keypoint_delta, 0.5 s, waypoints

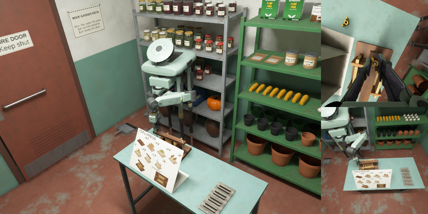R -146 1142 1507, 0 100 0, 38 0 92, 17. Base. Camera 2105, -5 53 85, 100 10 0

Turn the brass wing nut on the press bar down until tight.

R499500500496500533508500468 B500500500
